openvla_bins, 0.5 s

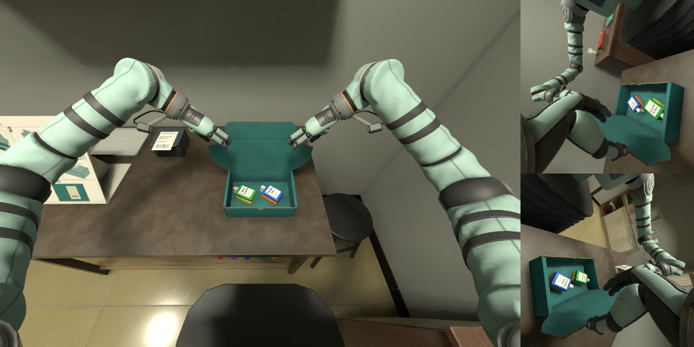R 122 -88 488, -20 32 92, -90 31 -31, 50, tips 13 8 105, 18 70 105, 3 71 105. L -125 -89 488, 20 32 92, -90 -31 31, 49, tips 13 -8 105, 18 -71 105, 3 -70 105. Base. Head 0 45. Camera 563, 0 -62 -79

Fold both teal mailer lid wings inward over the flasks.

129 132 168 124 119 113 158 128 128 128 128 128 128 128 128 128 130 131 167 124 136 142 158 128 128 128 128 128 128 128 128 128 128 128 128 128 128
